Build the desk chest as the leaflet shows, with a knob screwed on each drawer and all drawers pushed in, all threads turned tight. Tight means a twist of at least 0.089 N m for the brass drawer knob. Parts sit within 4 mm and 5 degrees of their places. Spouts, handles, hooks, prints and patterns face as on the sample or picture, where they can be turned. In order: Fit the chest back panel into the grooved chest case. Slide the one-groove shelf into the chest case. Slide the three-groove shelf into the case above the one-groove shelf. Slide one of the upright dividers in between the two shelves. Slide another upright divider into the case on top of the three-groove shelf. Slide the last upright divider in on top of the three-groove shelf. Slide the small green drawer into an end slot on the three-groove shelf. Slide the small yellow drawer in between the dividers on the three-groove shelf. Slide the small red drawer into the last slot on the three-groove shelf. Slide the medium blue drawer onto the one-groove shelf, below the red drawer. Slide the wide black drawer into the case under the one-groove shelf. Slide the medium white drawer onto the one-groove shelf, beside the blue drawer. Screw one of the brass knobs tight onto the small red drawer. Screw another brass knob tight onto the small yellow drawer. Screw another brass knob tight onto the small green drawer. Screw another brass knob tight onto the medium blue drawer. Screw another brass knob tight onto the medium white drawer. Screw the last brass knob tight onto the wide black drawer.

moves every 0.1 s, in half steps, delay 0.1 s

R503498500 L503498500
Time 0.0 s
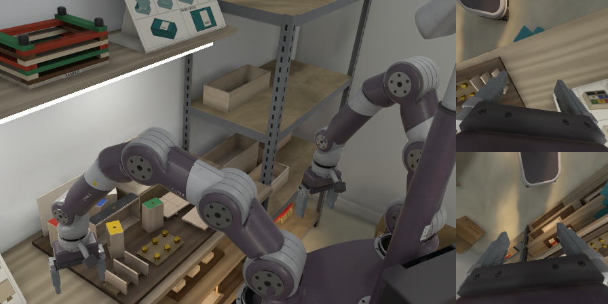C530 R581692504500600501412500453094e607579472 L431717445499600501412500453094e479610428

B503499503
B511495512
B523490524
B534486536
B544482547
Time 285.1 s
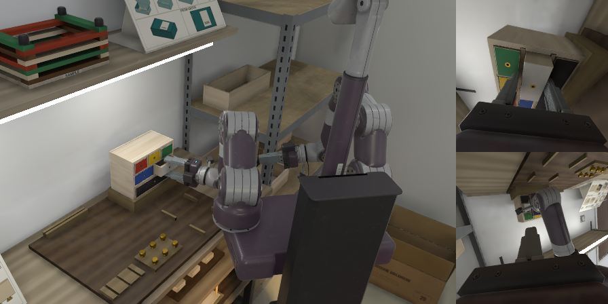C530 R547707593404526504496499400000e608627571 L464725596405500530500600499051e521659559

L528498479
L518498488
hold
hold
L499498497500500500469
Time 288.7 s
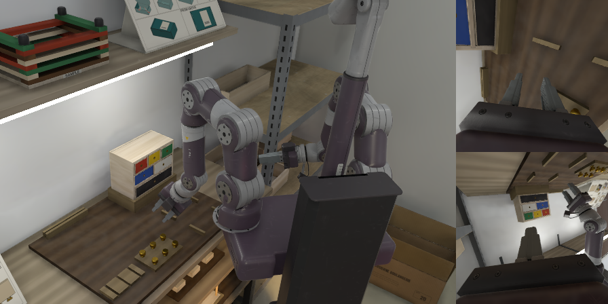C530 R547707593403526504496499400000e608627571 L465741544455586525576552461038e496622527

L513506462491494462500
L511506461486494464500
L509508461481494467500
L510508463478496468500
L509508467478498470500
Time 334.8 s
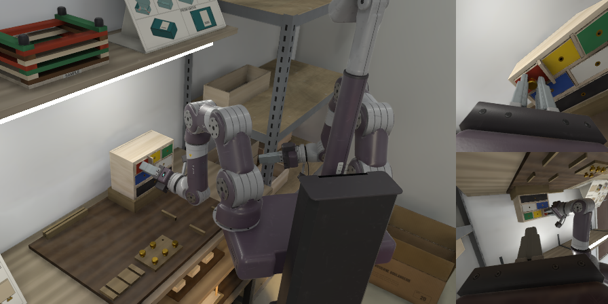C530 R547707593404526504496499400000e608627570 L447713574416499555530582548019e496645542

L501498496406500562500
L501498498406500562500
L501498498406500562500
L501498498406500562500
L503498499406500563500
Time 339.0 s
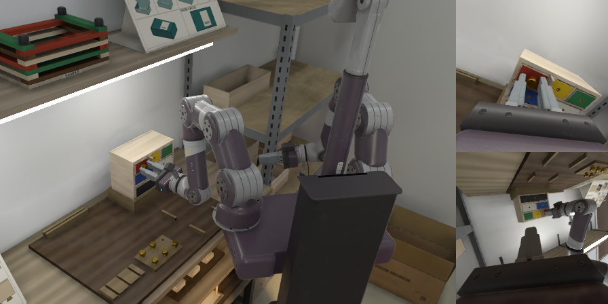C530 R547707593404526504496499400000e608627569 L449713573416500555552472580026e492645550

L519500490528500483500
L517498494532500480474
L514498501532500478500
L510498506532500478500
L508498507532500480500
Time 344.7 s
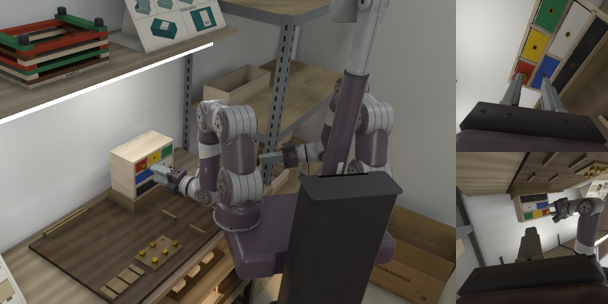C530 R548707593403526504496499400000e608627569 L456718570415510552520597514038e504643542

L497538428482492465500
L500534435482492465500
L502530441482490465500
L505528444484490465500
L509526445484490465500
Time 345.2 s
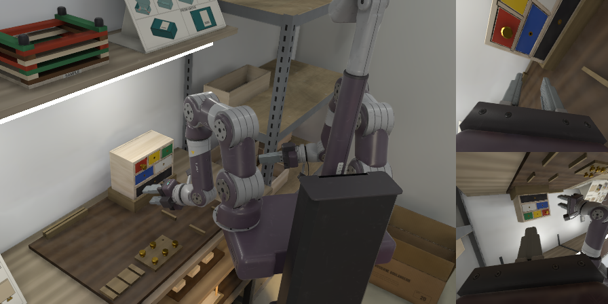C530 R547707593404526504496499400000e608627569 L454728552421544543549587502038e496634533

L508524447484490464500
L509522450484488464500
L510520452486488464500
L513518458486488464500
L513518458486488464500
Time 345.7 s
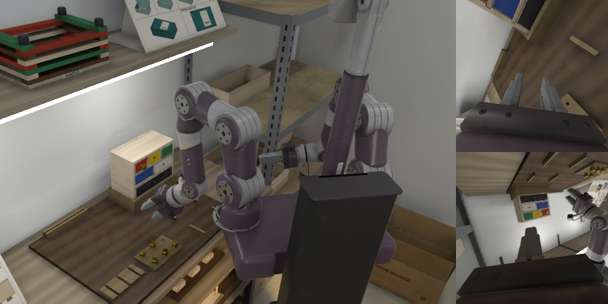C530 R547707593404526504496499400000e608627569 L456735540436572528574567498038e491624525

L512516460486488464500
L514516460489488463500
L515514463489488463500
L514514465491486464500
L513512467491486464500
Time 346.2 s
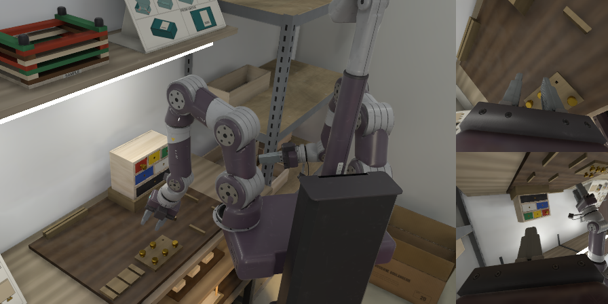C530 R547707593404526504496499400000e608627569 L459740530461591514592539501038e487618518

L513512467491488462500
L515512469491488464500
L514510471490490466500
L512506477493492474500
L509502484494494483500
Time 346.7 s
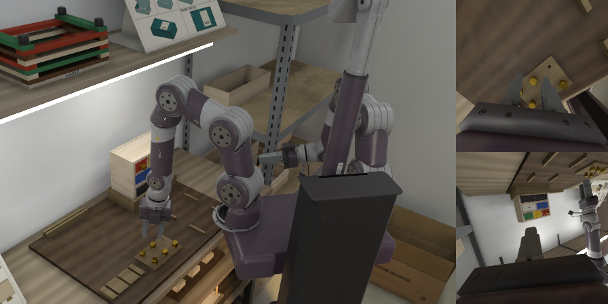C530 R547707593404526504496499400000e608627569 L462743522491600504599508509038e481617513

L506500490497498492500
hold
hold
hold
L503502499500504500495
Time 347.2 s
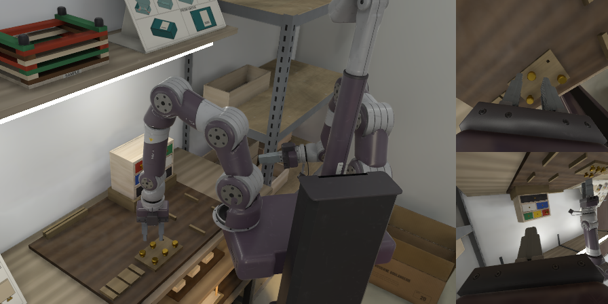C530 R547707593404526504496499400000e608627569 L463744520499600501599501512038e478618513

L500506500500512500500
L500510500500522500500
L501516498500530500500
L501520498500528500500
L501522498500522500500
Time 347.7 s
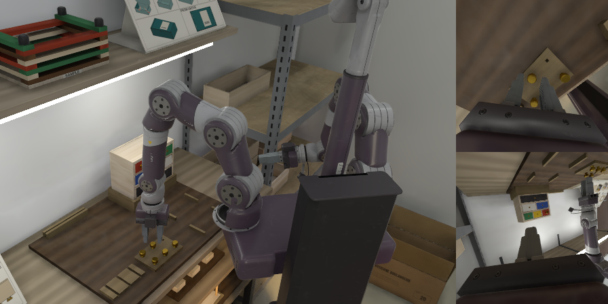C530 R547707593404526504496499400000e608627569 L463747520500600501600500495033e477620513

L501522498500512500500
L503522499
L503514499
hold
hold
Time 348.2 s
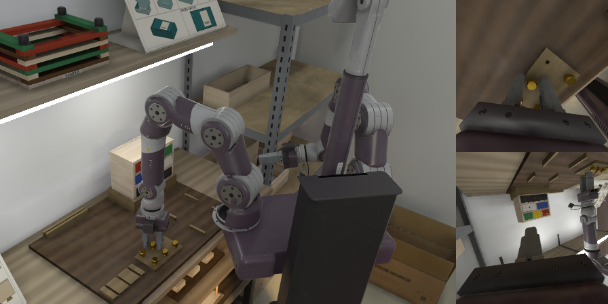C530 R547707593404526504496499400000e608627569 L463753520500600500599500487033e474626515

L501498498500500500467
L501498498
hold
hold
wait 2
L503482499
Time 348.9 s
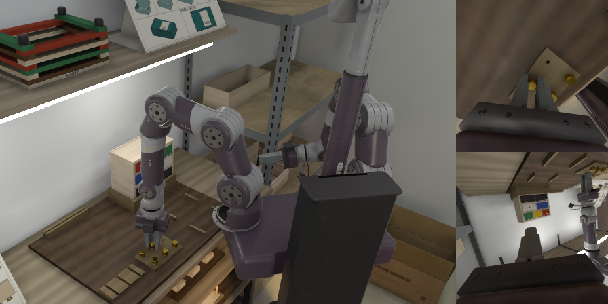C530 R547707593404526504496499400000e608627569 L463752520500600500599500487019e474626515

L502464501
L501452507502498505500
L500450515506496513500
L500460528513494522500
Re497496512 L497472540517494528500
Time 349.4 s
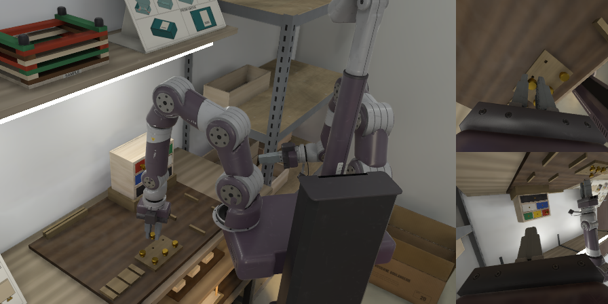C530 R547707593404526504496499400000e608627569 L463743522494600503599507489019e479618514

L497482540519492527500
L498484536518492525500
L498484536519492523500
L499484540523492522500
L500480548529492525500
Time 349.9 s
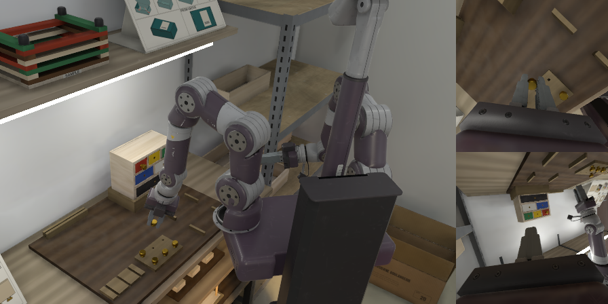C530 R547707593404526504496499400000e608627571 L462738532470594517595530499019e493616512

L501478550533492524500
L501476550534494522500
L501476552535494520500
L500476554532494522500
L499474556529494525500
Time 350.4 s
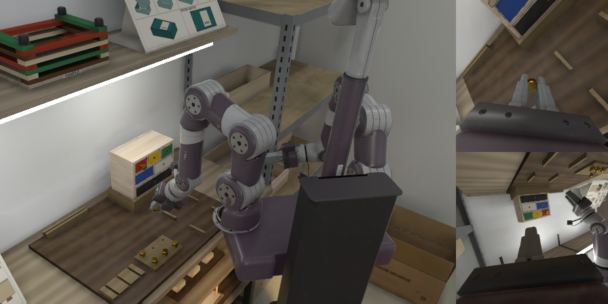C530 R547707593404526504496499400000e608627571 L462733546451578539587547517019e499619515

L497472555527494530500e512528546
L499472551527492530500e513532555
L501472552527492530500
L500472554527492528500
L500470554531492525500
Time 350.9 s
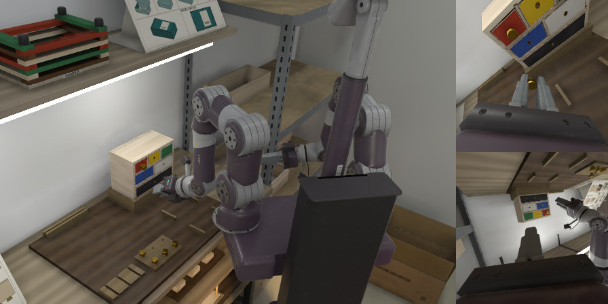C530 R547707593404526504496499400000e608627571 L461726560431551551571561535019e503626525

L501472552532492522500
L502470555534494522500
L502470555535492520500
L504468555534492518500
L502468555534492518500
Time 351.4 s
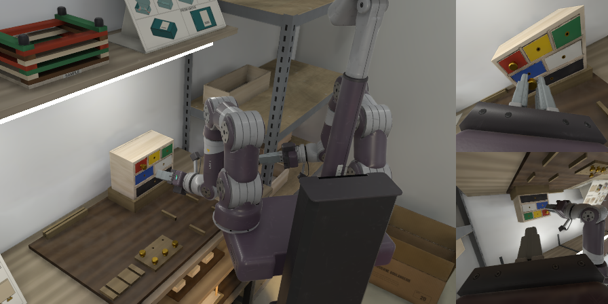C530 R547707593404526504496499400000e608627571 L461719575420521556556559558019e510637535

L502470548531492515500
L504478534524496510500
L503486520515498506500
L501492509
hold
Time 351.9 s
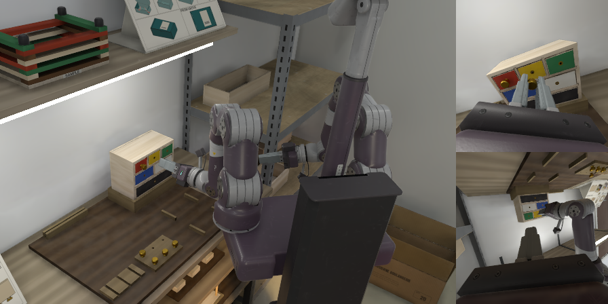C530 R547707593404526504496499400000e608627571 L462713585416501554547551572019e514645540

hold
L501500496502500501500
hold
hold
L497496501503500499500
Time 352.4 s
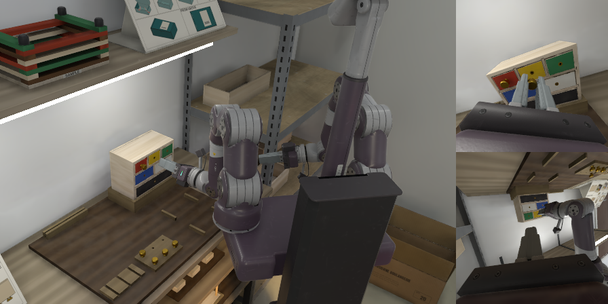C530 R547707593404526504496499400000e608627571 L462713584416500554547550573019e514645541

L491496505509500495500
L486496509517500490500
L482496512523500486500
L481496510522500487500
L484496509517500490500
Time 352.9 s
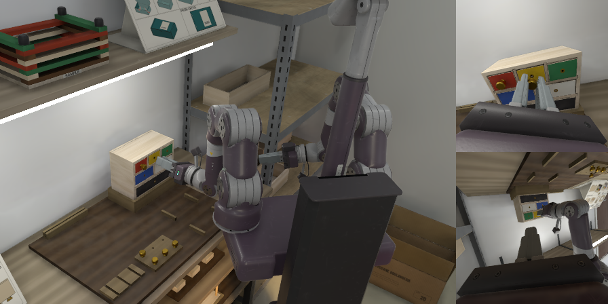C530 R547707593404526504496499400000e608627571 L459713587416500554550537578019e513646540

L489498506511500494500
L491498505508500497500
L492498503505500498500
L495498502503500497500
L497498501503500497500
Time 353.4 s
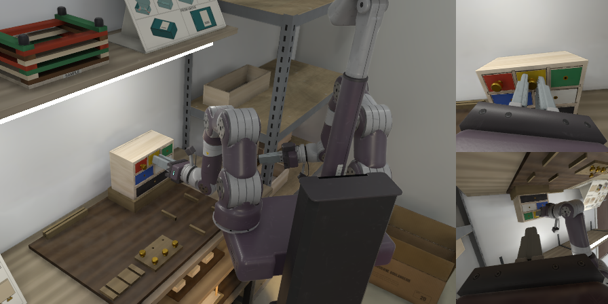C530 R547707593404526504496499400000e608627571 L456713589416499554552528581019e510646540

hold
hold
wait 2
L498498499462500526500
L499498497424500549500
L499500497406500562500
